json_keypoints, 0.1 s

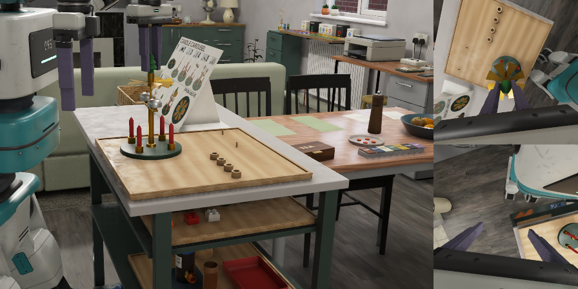R 258 -161 1124, 0 0 -100, 0 100 0, 128. L 336 279 1120, 1 0 -100, -59 -81 -1, 31. Camera 568 -1218 1357, -3 96 -29, 100 4 3
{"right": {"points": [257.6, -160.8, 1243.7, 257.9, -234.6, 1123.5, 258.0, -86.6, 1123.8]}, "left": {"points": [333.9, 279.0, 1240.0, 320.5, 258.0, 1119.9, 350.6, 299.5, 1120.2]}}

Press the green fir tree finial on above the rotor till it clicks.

{"right": {"points": [259.3, -160.1, 1243.5, 259.3, -234.0, 1123.4, 259.4, -86.0, 1123.6]}, "left": {"points": [335.3, 279.6, 1225.9, 323.2, 262.4, 1106.0, 347.5, 295.8, 1105.8]}}
